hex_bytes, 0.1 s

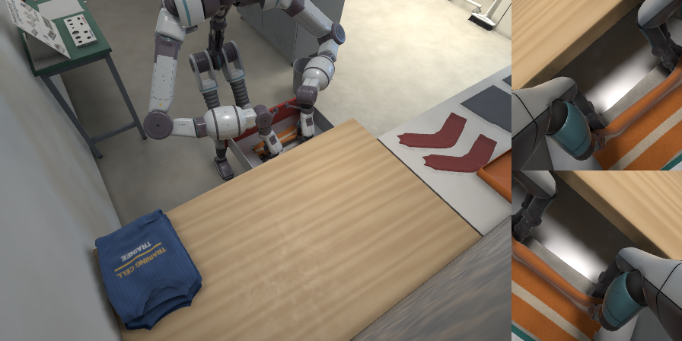R 62 1270 972, -22 94 26, 61 34 -72, 0, tips 21 40 152, 31 59 154, 7 61 153. L 231 1270 1079, -14 94 31, -39 -34 86, 0, tips 21 -40 152, 30 -60 154, 6 -60 153. Base. Camera 1971, 0 83 56, 100 0 0

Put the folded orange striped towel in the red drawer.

800800800800800800B727F97B080E7FB86F8047FB865808800800800800800800B437FB85180A7FD7988028037B07FF800800800
